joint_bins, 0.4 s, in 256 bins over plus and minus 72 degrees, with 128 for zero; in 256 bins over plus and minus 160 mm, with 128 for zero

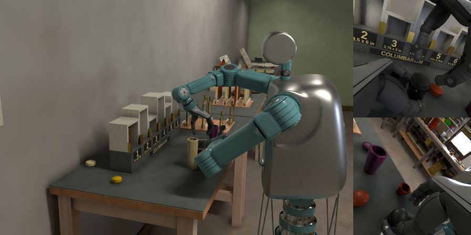R joints 111 24 -112 80 119 -108 -153, 471 -201 103, 0 0 -100, -91 -42 0, 49, tips 15 15 125, 21 79 126, 4 78 125. L joints 61 5 -91 94 -13 -54 145, 473 -199 29, 15 -86 -48, -99 -16 -1, 31, tips 16 -23 124, 21 -68 126, 4 -69 125. Torso joints 238. Base. Camera 39 1468 612, 31 -92 -25, -95 -32 1

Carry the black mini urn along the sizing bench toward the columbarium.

128 128 128 128 128 128 128 128 128 128 128 128 128 128 128 128 128 128 128 128 127 128 128 128 42 128 128 128 128 128 128 128 128 128 128 128 128 128
